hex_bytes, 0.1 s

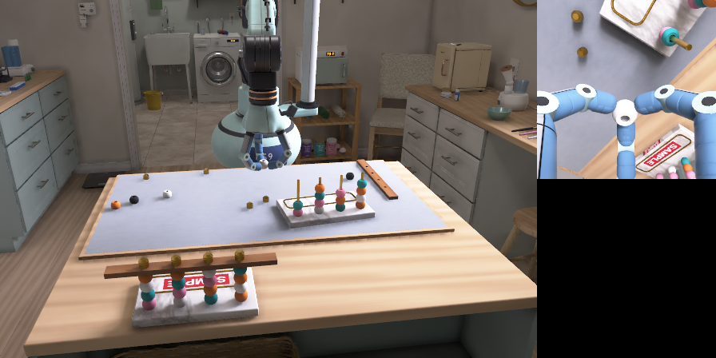R -15 375 972, -1 100 -1, 24 0 -97, 19, tips 0 -19 132, 15 8 132, -15 8 132. Base. Camera 516, 0 38 92, 100 1 0

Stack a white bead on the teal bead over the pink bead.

8E48607FA800800800F85800800800800800800800800800800800800
